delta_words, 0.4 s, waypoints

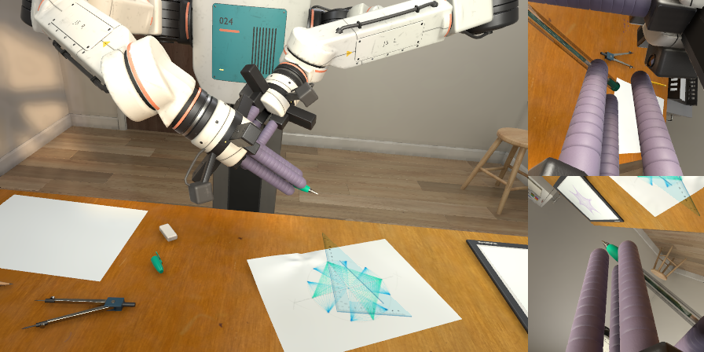R 63 264 480, 82 57 7, -56 82 -8, 13. L -26 257 533, -47 54 -70, -55 -80 -24, 27. Camera 463, 3 47 88, 100 -7 0

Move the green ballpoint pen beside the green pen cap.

R right 0 open 13 L right 0 close 27
